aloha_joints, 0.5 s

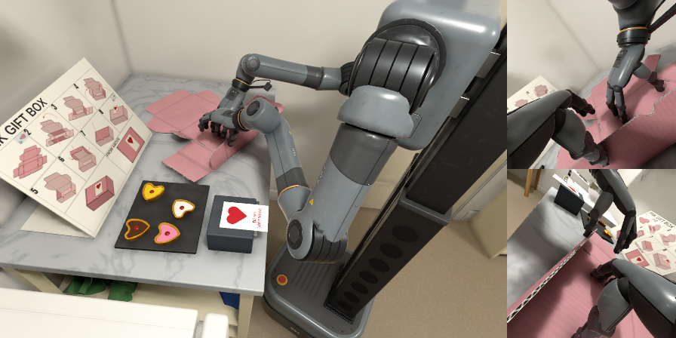R joints 23 14 -29 88 54 -74 -55, 525 -14 16, 4 3 -100, 4 100 3, 96, tips 16 -13 121, 29 107 123, 6 107 124, -18 106 121. L joints -5 31 -45 119 -26 -58 59, 481 103 77, 30 -2 -95, -95 5 -30, 75, tips 17 -3 126, 27 -91 128, 6 -99 126, -17 -98 121. Torso joints 735. Base. Camera 33 660 646, 35 -61 -71, -84 -55 6
[-0.083, 0.533, -0.778, 2.072, -0.456, -1.008, 1.026, 0.78, 0.017, -0.003, 0.126, 0.027, -0.091, 0.128, 0.006, -0.099, 0.126, -0.017, -0.098, 0.121, 0.396, 0.250, -0.513, 1.533, 0.942, -1.299, -0.955, 1.00, 0.016, -0.013, 0.121, 0.029, 0.107, 0.123, 0.006, 0.107, 0.124, -0.018, 0.106, 0.121, 0.735, 0.000, 0.000, 0.000]

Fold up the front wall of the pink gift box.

[0.037, 0.477, -0.754, 1.898, -0.370, -0.965, 1.006, 0.65, 0.017, -0.015, 0.125, 0.028, -0.090, 0.126, 0.006, -0.098, 0.125, -0.017, -0.094, 0.121, 0.416, 0.241, -0.536, 1.456, 0.942, -1.301, -0.975, 0.89, 0.018, -0.008, 0.122, 0.029, 0.107, 0.124, 0.006, 0.089, 0.127, -0.018, 0.107, 0.121, 0.734, 0.000, 0.000, 0.000]
